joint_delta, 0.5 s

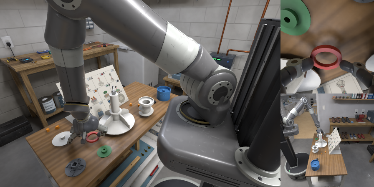R joints -32 48 -25 120 -10 11 -6, 546 -4 43, 18 -29 -94, 90 44 3, 52, tips 0 -40 165, 30 108 169, 0 36 166, -30 108 169. Torso joints 797. Base. Camera 104 422 605, 31 -81 -49, -94 -35 -1

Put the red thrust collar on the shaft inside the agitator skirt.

R497481495506493514494485t500511496i500492504m500485495r500493503 B500500500
